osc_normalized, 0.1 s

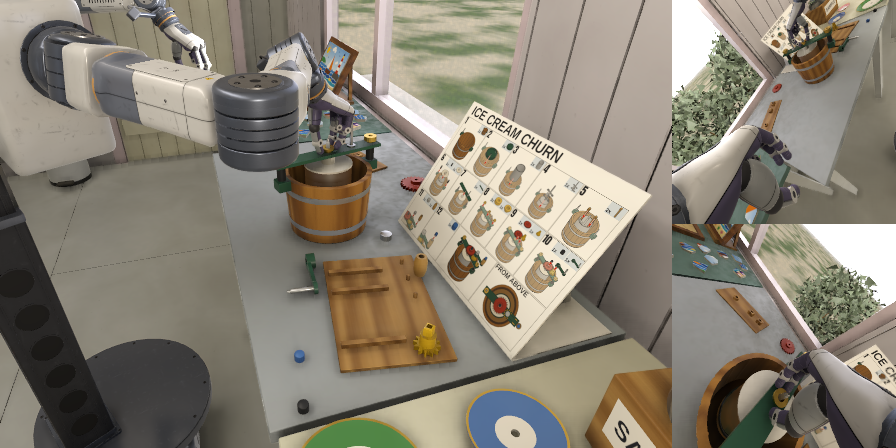R 476 -325 967, -1 0 -100, 100 4 -1, 26, tips 15 24 125, 24 64 125, 6 66 125, -10 43 56, -22 42 51. L 488 239 1012, 0 0 -100, -45 89 0, 35, tips 15 -22 125, 24 -72 126, 6 -71 125, -10 -40 66, -21 -39 60. Base. Camera -160 -980 1341, 60 60 -53, 70 -71 0

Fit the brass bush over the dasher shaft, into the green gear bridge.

[-0.001, 0.001, 0.005, 0.000, 0.000, 0.000, 0.39, 0.000, 0.005, -0.006, 0.000, 0.000, 0.000, 0.000, 0.000, 0.000, 0.000, 0.000, 0.000, 0.000, 0.000, 0.000, 0.000, 0.000, 0.000, 0.000, 0.000, 0.000, 0.28, 0.000, 0.000, 0.000, 0.000, 0.000, 0.000, 0.000, 0.000, 0.000, 0.000, 0.000, 0.000, 0.000, 0.000, 0.000, 0.000, 0.000, 0.000]
